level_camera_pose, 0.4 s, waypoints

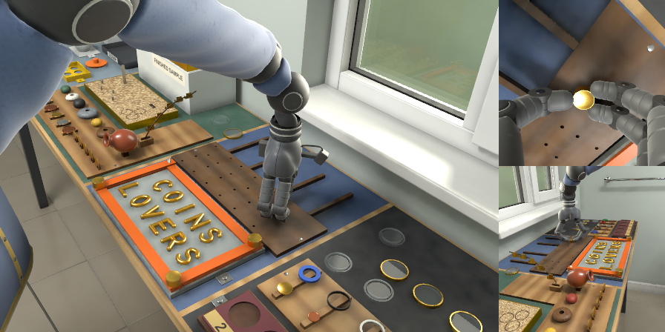R 79 620 788, 1 100 1, -33 1 -94, 18, tips 0 -21 159, 15 19 160, -15 19 160. Base. Camera 623, 1 55 84, 100 -2 0
R520655447501600501467501406018t500500500i500500500m500500500 B500500500

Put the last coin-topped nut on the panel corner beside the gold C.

R520655447501600501467501406000t500508495i500493496m500494496
